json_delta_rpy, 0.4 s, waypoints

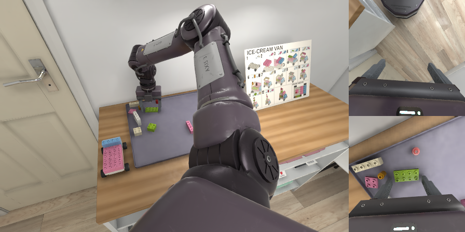R 471 -564 24, -1 0 -100, -88 -48 0, 75. L 504 89 140, 0 0 -100, 0 100 0, 110. Base. Head -63 43. Camera 94 -77 546, 33 -65 -69, -89 -45 0

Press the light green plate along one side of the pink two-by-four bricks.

{"right": {"position": {"x": 0.0, "y": 0.4, "z": -6.2}, "rotation": {"roll": 0.0, "pitch": -0.1, "yaw": 0.0}}, "left": {"position": {"x": -0.6, "y": 0.5, "z": 0.3}, "rotation": {"roll": -0.1, "pitch": -0.1, "yaw": 0.0}}, "base": {"forward": -0.1, "left": 0.0, "turn_left": 0.0}}
